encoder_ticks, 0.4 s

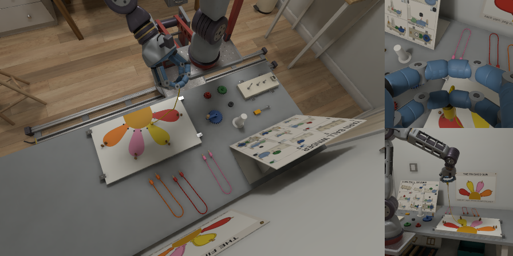R joints 68 0 118 52 75 -24, 621 -284 340, 68 33 -65, 43 -90 0, 0, tips 18 -6 132, 18 5 132, -18 7 131, -18 -7 131. Torso joints 341. Base. Camera 891 -418 790, -27 22 -94, 42 90 9
2826,2052,3387,2636,2899,1774,0,18,-6,132,18,5,132,-18,7,131,-18,-7,131,341,0,0,2048

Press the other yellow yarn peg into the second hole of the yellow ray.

2827,2010,3461,2712,2802,1803,0,18,2,127,18,-7,125,-18,-2,126,-18,3,126,341,0,0,2048
